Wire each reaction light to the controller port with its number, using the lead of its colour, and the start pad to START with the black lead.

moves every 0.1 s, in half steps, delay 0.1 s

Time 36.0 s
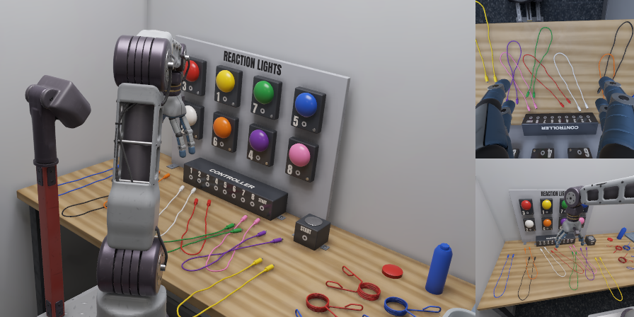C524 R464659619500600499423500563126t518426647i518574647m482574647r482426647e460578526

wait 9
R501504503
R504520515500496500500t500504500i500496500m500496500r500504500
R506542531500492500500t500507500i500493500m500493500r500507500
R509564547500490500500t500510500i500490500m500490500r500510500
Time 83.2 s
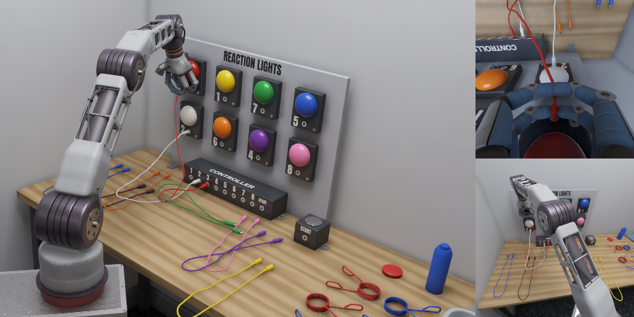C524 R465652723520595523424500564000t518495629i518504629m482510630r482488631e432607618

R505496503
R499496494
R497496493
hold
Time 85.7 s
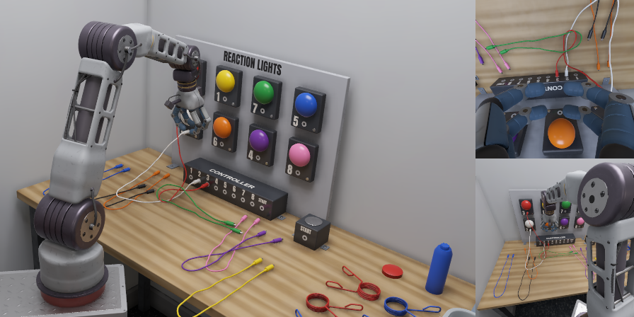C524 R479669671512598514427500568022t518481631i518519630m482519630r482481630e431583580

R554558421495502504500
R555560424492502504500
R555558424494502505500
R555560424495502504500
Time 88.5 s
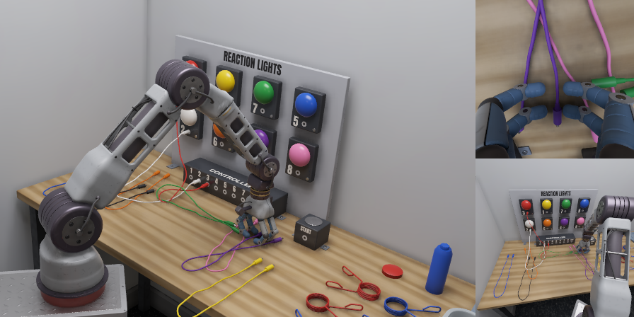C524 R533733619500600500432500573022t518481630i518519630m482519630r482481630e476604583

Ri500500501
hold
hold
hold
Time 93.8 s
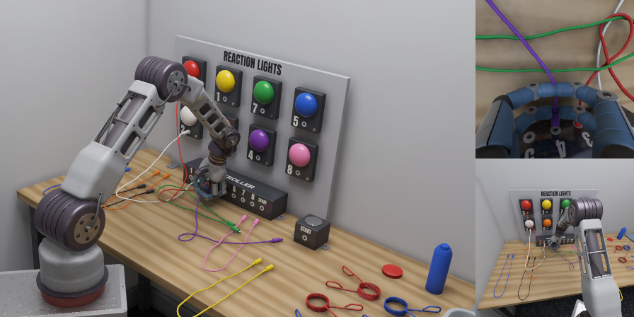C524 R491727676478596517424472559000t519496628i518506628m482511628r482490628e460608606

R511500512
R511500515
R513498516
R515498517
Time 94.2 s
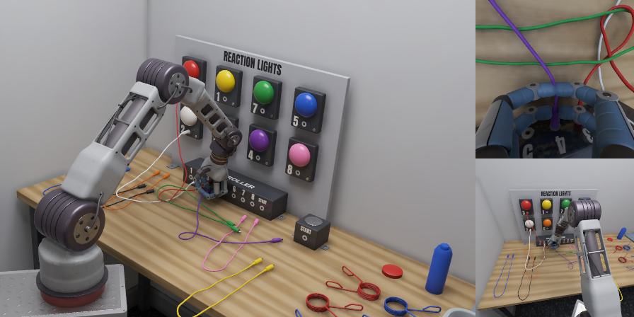C524 R493727678478596517424472559000t519496628i518506628m482511628r482490628e461610607

R513500514r500529478
R509500511i500472477
R502500504
R495500497
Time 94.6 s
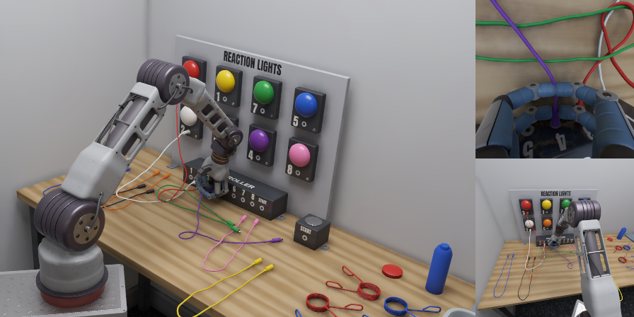C524 R493727678479596517424472559000t519496628i518506628m482511628r482490628e461609607

R496500495
hold
hold
R503500502i500473477r500528478
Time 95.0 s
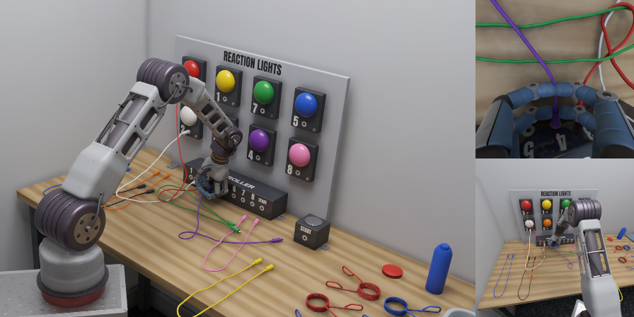C524 R493727678479596517424472559000t519496628i518506628m482511629r482490628e461609607

R505500506t500511491i500481485m500478485r500521485
Rt500496499i500498497m500494496r500505497
R502496504t500486502i500512502m500506502r500493502
R497474498t500485503i500515503m500508502r500491502
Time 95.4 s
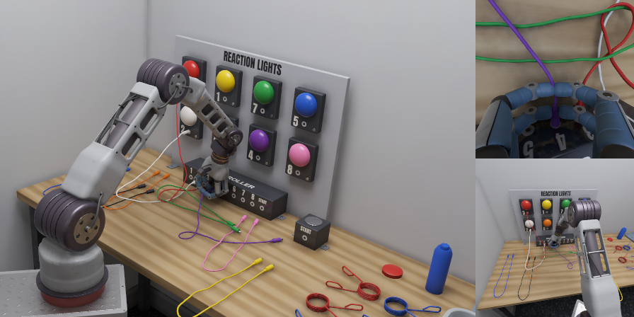C524 R493726678478596517424472559000t519492628i518506628m482512629r482489629e461609607

R492446487498500499500t499488502i500515503m500508502r500491502
R487420467497500498500t499496501i500507501m500505501
R484408450498500496500i500501500m500501500r500499500
R480404440496500495500t500502500
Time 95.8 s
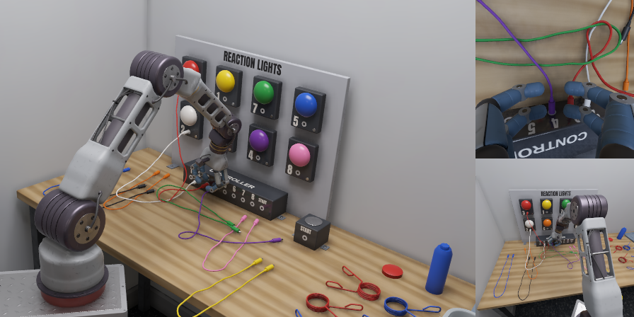C524 R491712672480597516424474560025t518480631i518521631m482520631r482480631e455600598

R472408439495500497500
R450418453493502495500
R427430469495502494500
R406452496495500494500
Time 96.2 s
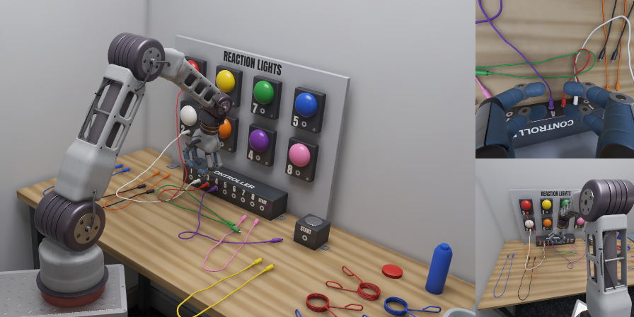C524 R481694662485598513424480561022t518481631i518519631m482519631r482481631e443588585

R396468513495500497500
R390484529495500497500
R389490535495500497500
R390498541495500497500
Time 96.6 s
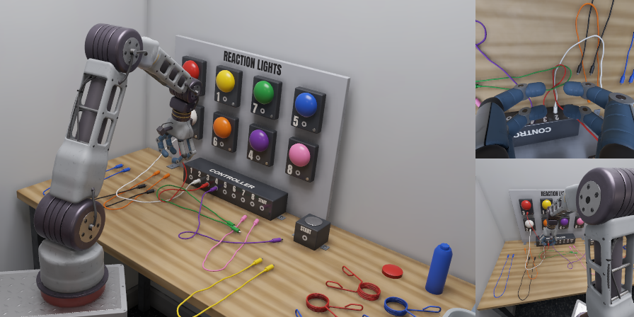C524 R458689667488599510423485562022t518481631i518519631m482519631r482481631e432584584

R391500542498500496500
R394502544498500496500
R397504548497502498500
R399510555495502497500
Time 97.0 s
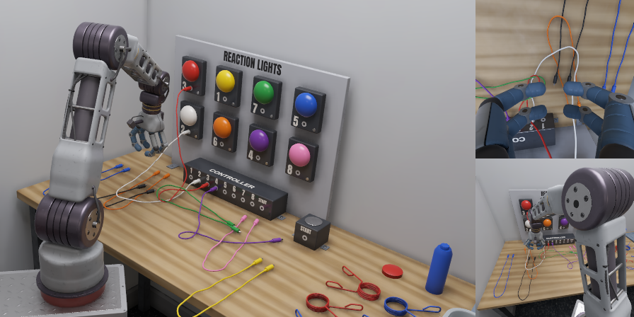C524 R439690675491599508423489563022t518481631i518519631m482519631r482481631e425585587

R401516558496500495500
R406528562498500496500
R413538564497500498500
R419550565497500498500
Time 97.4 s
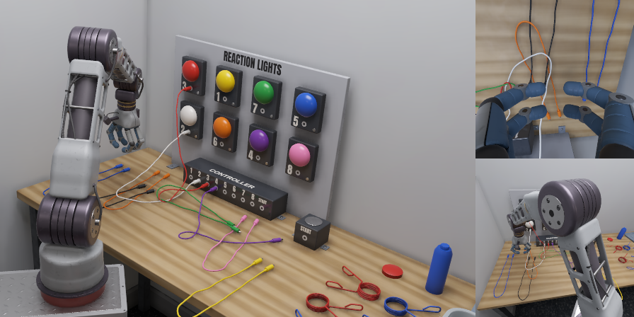C524 R416695689495600504423494563022t518481631i518519631m482519631r482481631e416592601

R426556565498502496500
R433562566498502496500
R441564564498500496500
R455564561
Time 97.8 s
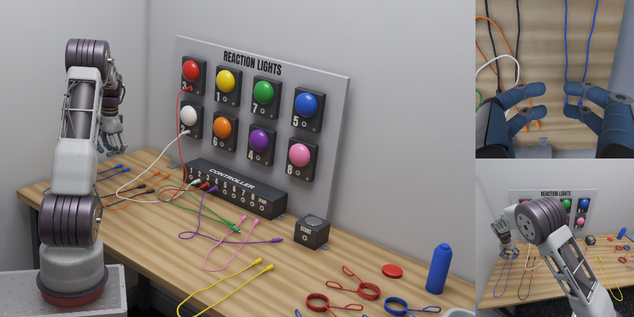C524 R402708702498600501423498564022t518481631i518519631m482519631r482481631e409604617

R468562558498500499500
R477560555
R481558552
R487550544501500498500
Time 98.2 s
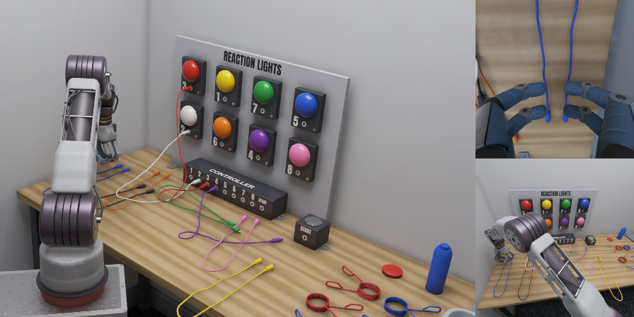C524 R397719713499600500423499564022t518481631i518519631m482519631r482481631e406614626

R488542535
R494522520
R498508506
hold
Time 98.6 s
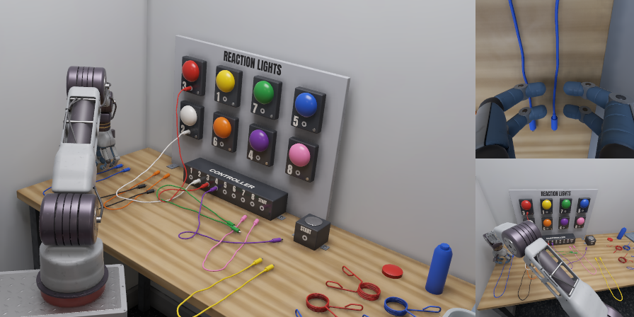C524 R395726719500600500423500564022t518481631i518519631m482519631r482481631e405624633

hold
R510502514500502500500
R522506528
R529514535500502500500
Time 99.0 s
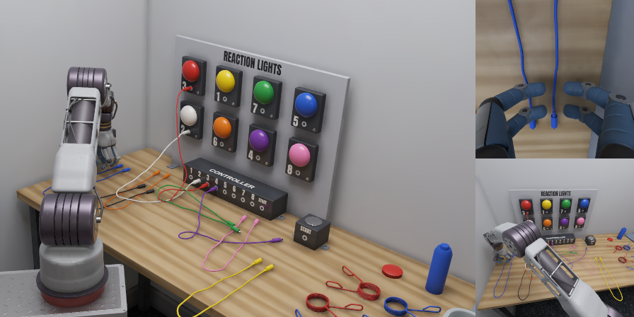C524 R397727722500600500424500565022t518481631i518519631m482519631r482481631e406626635

R528516536500504500500
R521522526
R510522514
R497516508
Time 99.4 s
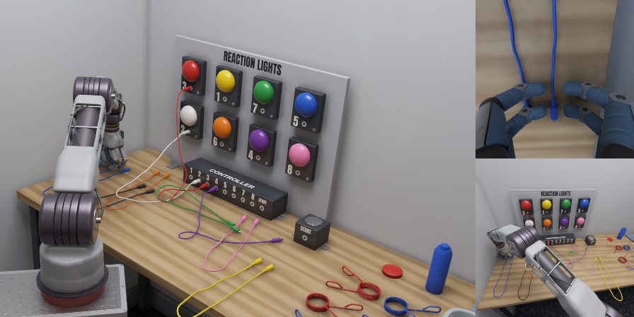C524 R401731727500600500425500566022t518481631i518519631m482519631r482481631e408634639

R492510509
R495510504
R501512498
R504508498
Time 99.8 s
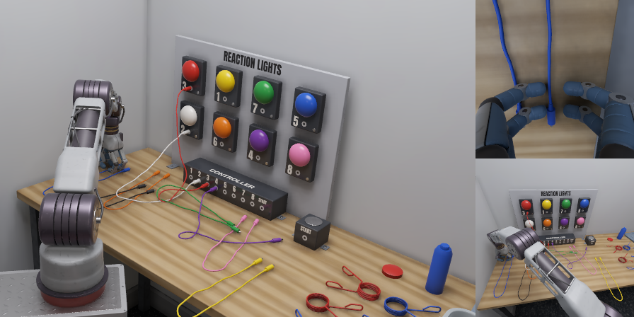C524 R400733728500600500425500566022t518481631i518519631m482519631r482481631e407635640

hold
hold
Rt500499500
Rt500502500i500497500m500497500r500503500
Rt500504500i500495500m500495500r500505500
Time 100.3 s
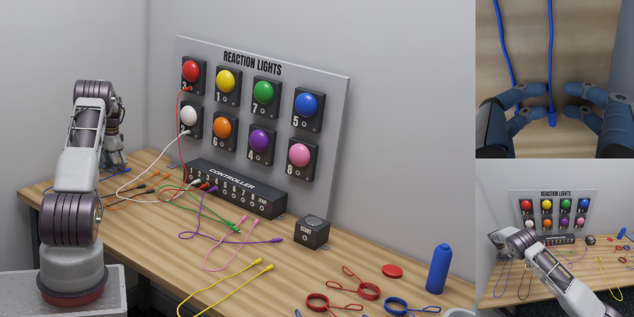C524 R401733728500600500425500566022t518482630i518519630m482519631r482481630e407635640

hold
Rt500503500i500495500m500495500r500505500
Rt500503500i500495500m500495500r500505500
Rm500495500r500505500
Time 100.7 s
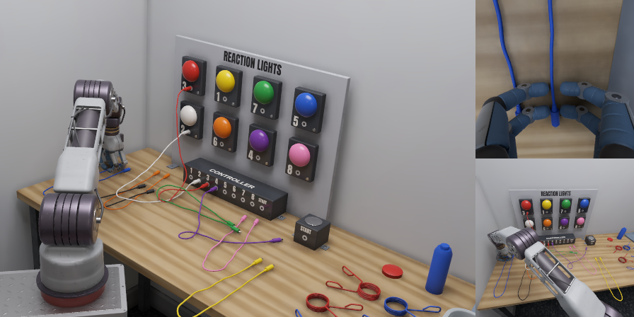C524 R401733728500600500425500566012t518486630i518514630m482514630r482486630e408635640

Rt500503500i500496500m500501500r500499500
Rt500503501i500495501m500501500r500499500
Rt500504501
Rt500504500i500495500
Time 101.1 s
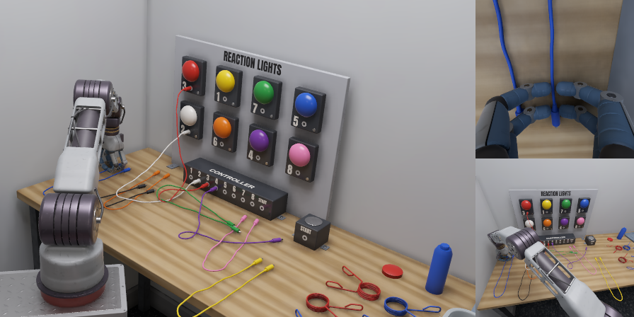C524 R401733728500600500425500566003t518490630i518508631m482514631r482486631e407635640

Rt500504500i500495500
Rt500504500i500494500
Rt500502500i500497500
Rt500508494i500487491m500487493r500513493
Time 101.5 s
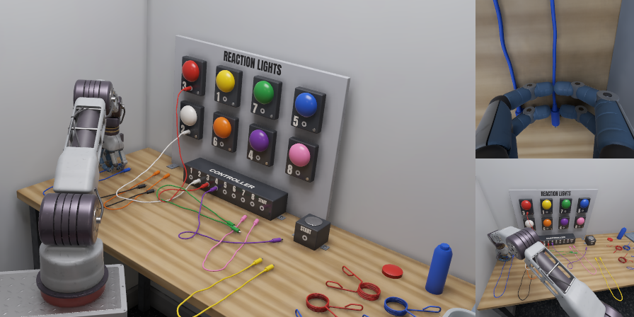C524 R401733728500600500425500566000t518492632i518507632m482514631r482486631e408635640

R501506498t500516487i500475480m500475483r500525483
Rt500522481i500469470m500469475r500531475
R502488497
R503462495i500469472
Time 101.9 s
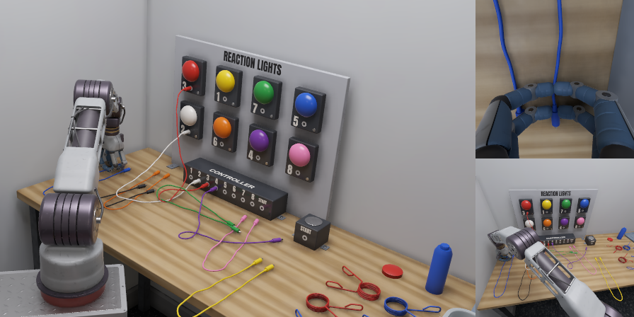C524 R401733728500600500425500566000t518493630i518506630m482511629r482489629e408635640

R511434481502500501500t501520483m500471477r500529477
R521420459503500502500
R530414438504498505500
R536418430504498505500
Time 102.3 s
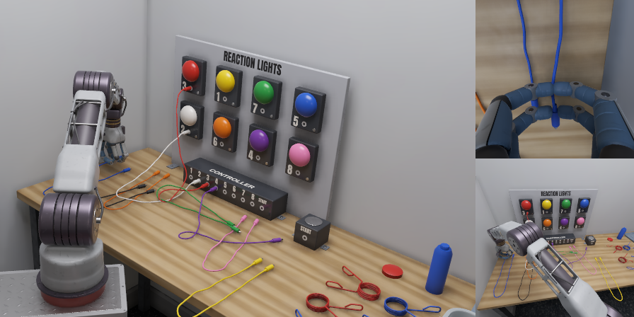C524 R404719722499600502425498566000t519494630i518505630m482511629r482489629e410619631

R540422428502500504500
R538422427502500504500t499520483
R539424425502498504500
R541426426502498504500
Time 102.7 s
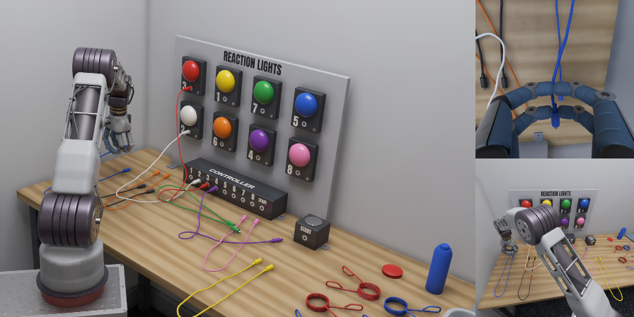C524 R412703706495600505425493565000t519494630i518505630m482511629r482489629e415601614

R550434428502500504500
R560442427504500505500
R572454428504500505500
R580470429502498504500
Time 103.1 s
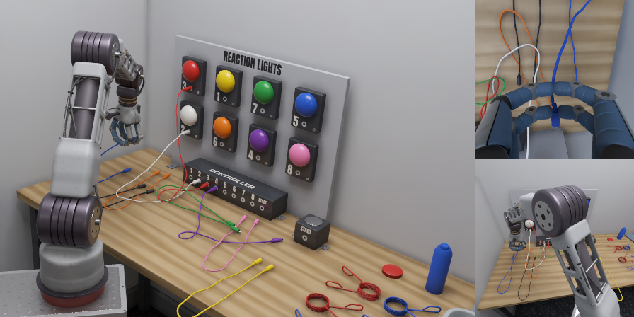C524 R423690691492599508425488565000t519494630i518505630m482511629r482489629e420590597

R589486435502498504500
R592498440502500504500
R597506443502500504500
R599512444502498504500
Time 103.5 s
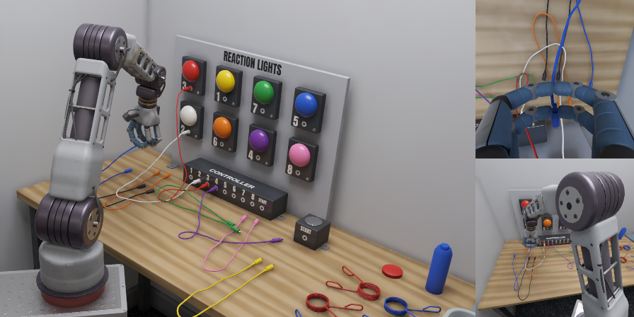C524 R441687677488599510425484564000t519494630i518505630m482511629r482489629e427585587

R598514446502498504500
R598516446502500504500
R598516446503500502500
R598514446503500502500
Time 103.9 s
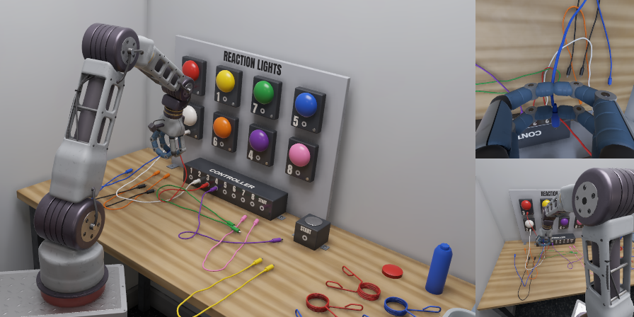C524 R462690666485598513425480563000t519494630i518505630m482511629r482489629e435585583

R596516449502500504500
R595524454502498504500
R582536469503498502500
R561552489503500502500
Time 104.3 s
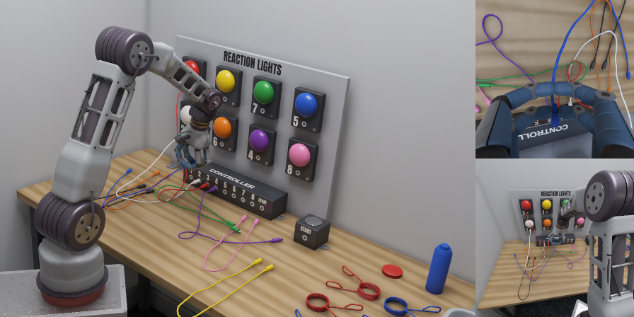C524 R480693657482597515425477562000t519494630i518505630m482511629r482489629e442586582

R540564508
R527566521502500501500
R519562525
R517562524
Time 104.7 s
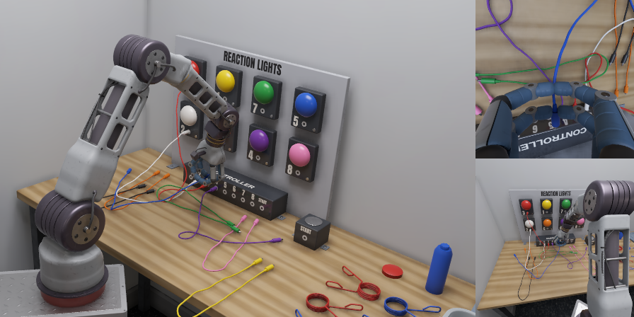C524 R490707658480597517425474561000t519494630i518505630m482511629r482489629e453593589

R515562525502500501500
R515564525
R516560523
R512552521
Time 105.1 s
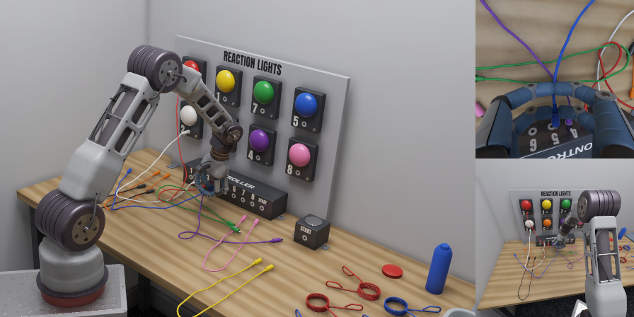C524 R493720663479596517425473561000t519494630i518505630m482511629r482489629e460601597

R510534514502500501500
R504516505
hold
hold
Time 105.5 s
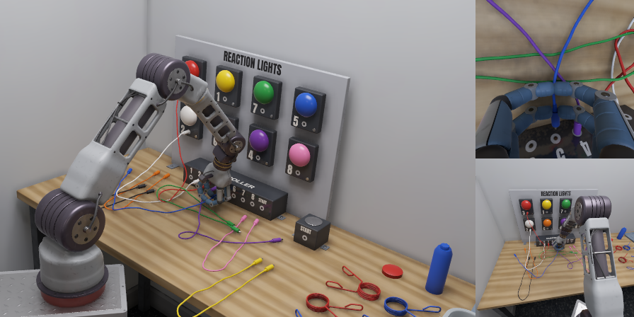C524 R495726665478596518426472561000t519494630i518505630m482511629r482489629e462604600

hold
R509500511
R517502521500502500500
R519504522
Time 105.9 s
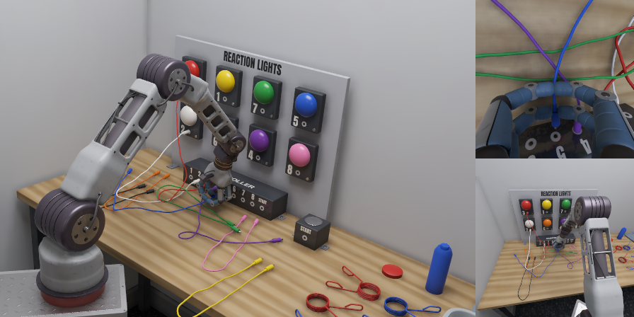C524 R497727668479596518426472561000t519494630i518505630m482511629r482489629e463606601

R515502517500502500500
R511500515
R510500514
R510500514
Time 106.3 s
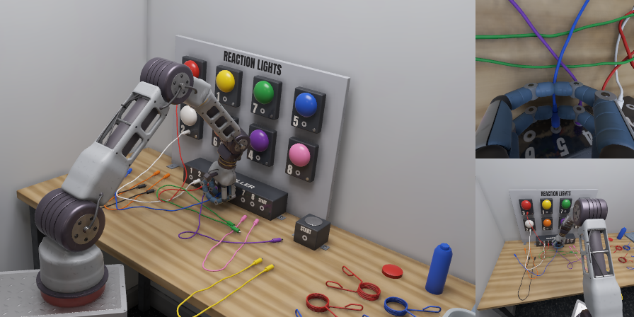C524 R499727670479596518426472562000t519494630i518505630m482511629r482489629e464608603

R513500516
R516498519
R517498521
R514498519
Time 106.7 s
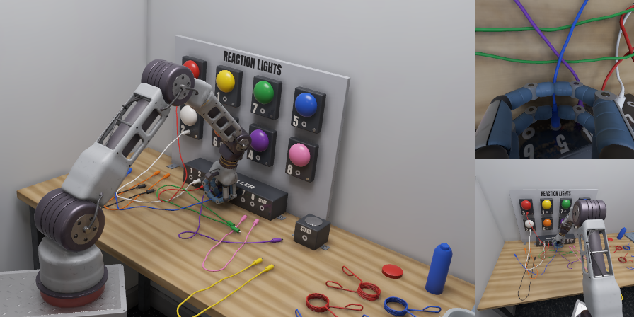C524 R500727672478596518426472562000t519493630i518505630m482511629r482489629e465609604

R511500515
R505500506
R498500499
R497500498
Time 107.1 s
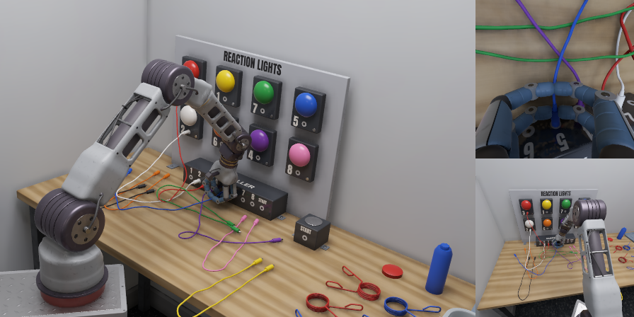C524 R500727672479596519426472562000t519494630i518505630m482511629r482489629e465609603

hold
hold
R505502503
R507502507t500513489i500478482m500478485r500522485
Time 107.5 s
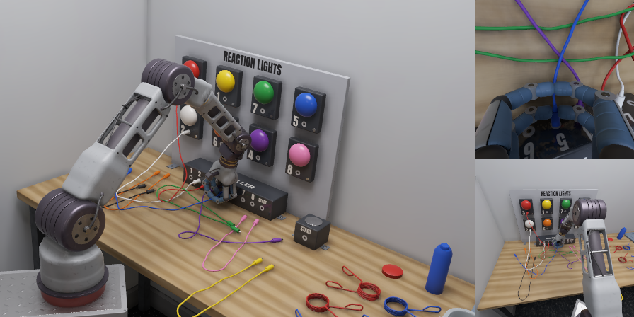C524 R500727672479596518426472562000t519494630i518505630m482511629r482489629e465609603

Rt500499496i500497494m500494496r500506496
R504496505t500489501i500512500m500507502r500493502
R498474499498500499500t499488501i500515500m500509502r500491502
R490446490498498499500t499489502i500515502m500509502r500491502
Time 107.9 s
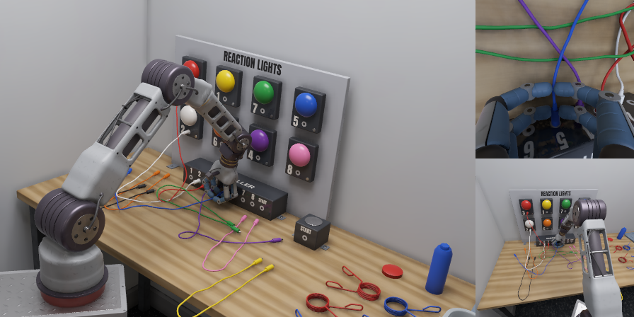C524 R500726672479596518426472562007t519487629i518510629m482514629r482486629e465609603

R468424476497496498500t500496500i500507501m500505501r500495501
R453414463497496498500i500502500m500501500r500499500
R442412458498496496500t500501500i500499500r500501500
R435416457496494495500
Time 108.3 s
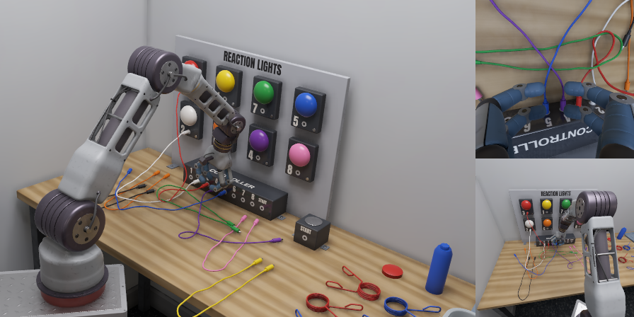C524 R492708665481597516424475560023t518480630i518520630m482520631r482480631e454596593

R423424467495494497500
R414434480495494497500
R404450502493494495500
R398466522495492494500
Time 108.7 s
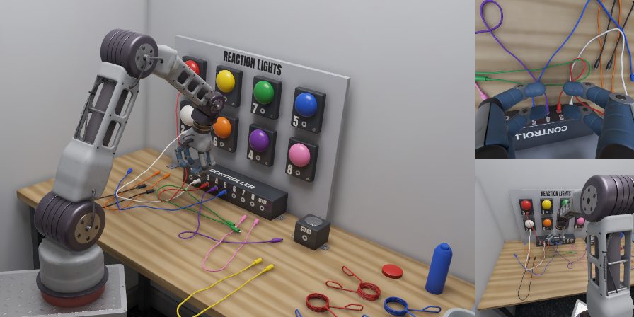C524 R474694661484598512421480558022t518481631i518519630m482520630r482481631e439586584

R397484541496494495500
R399498552498494496500
R401506558497494498500
R403508560497494498500
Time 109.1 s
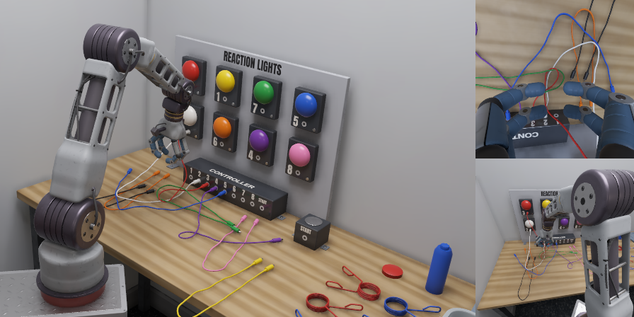C524 R453692671488599508417485554022t518481631i518519630m482520630r482481631e431586587

R403508560498494496500
R403508560498496496500
R404508562498496496500
R406512562498494496500
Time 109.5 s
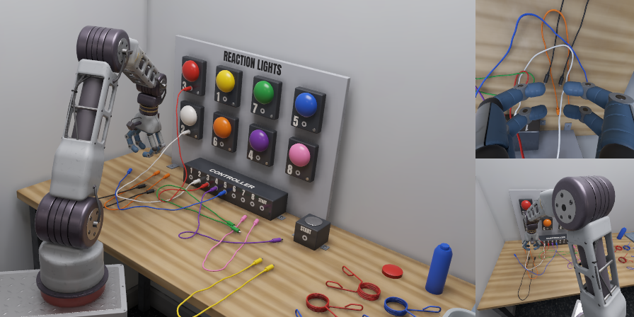C524 R433694683491599506415489552022t518481631i518519630m482520630r482481631e424589596

R410520564498494496500
R420532566498494496500
R447552566498494496500
R484568559499496494500
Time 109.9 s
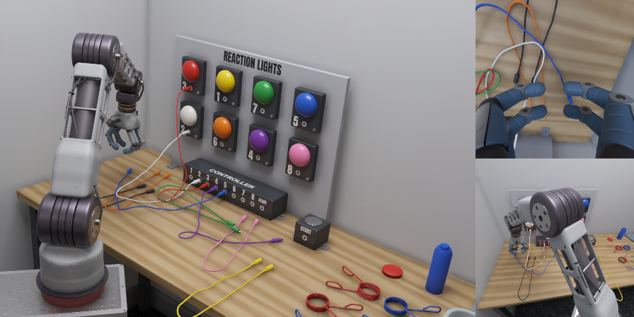C524 R417701697494600503412494548022t518481631i518519630m482520630r482481631e417598610

R524578550499496494500
R555580540498494496500
R576572523498494496500
R582560508498496496500
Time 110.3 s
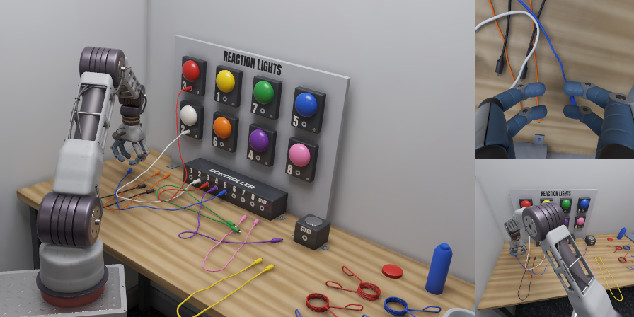C524 R426717705498600501411498545022t518481631i518519630m482520630r482481631e421609622

R579546494
R575538486499498497500
R566526482
R552520485499498497500
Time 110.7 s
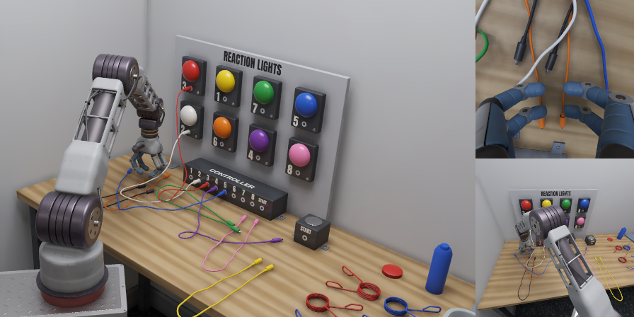C524 R442725703499600500410499543022t518481631i518519630m482520630r482481631e428612624

R528510490
hold
hold
R510502514500502500500
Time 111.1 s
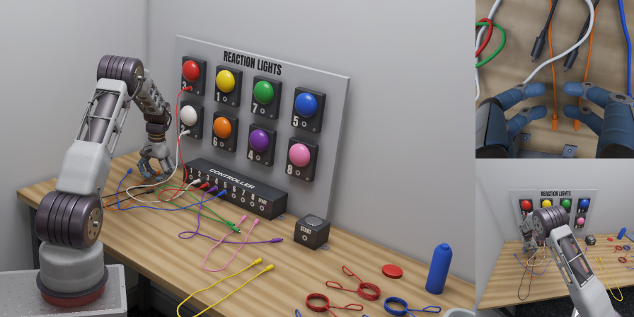C524 R445726702500600500410500543022t518481631i518519630m482520630r482481631e430613624

R518506530
R523512540500504500500
R522514542
R517520529500504500500
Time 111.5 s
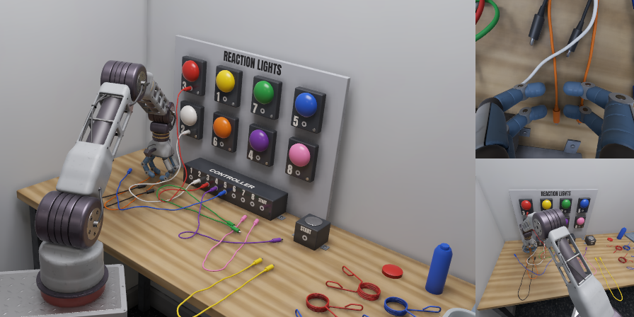C524 R449728708500600500411500545022t518481631i518519630m482520630r482481631e432617627

R510524514
R512518501
R515510496
R508508496
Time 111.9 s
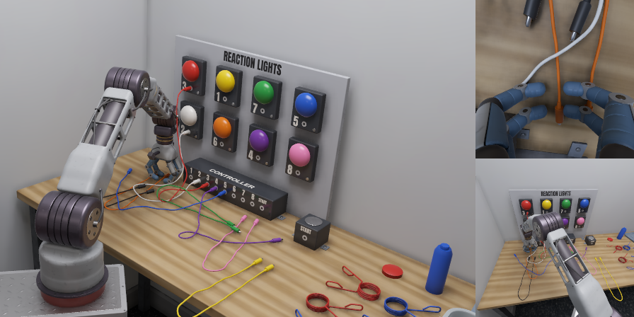C524 R453732710500600500411500546022t518481631i518519630m482520630r482481631e434622631

R498512499
R497510501
hold
hold
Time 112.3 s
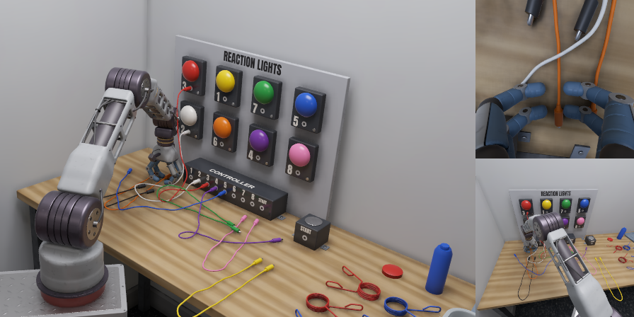C524 R452733710500600500411500546022t518481630i518519630m482519630r482481631e434623631

hold
Rt500503500i500497500m500497500r500503500
Rt500504500i500495500m500495500r500505500
Rt500504500
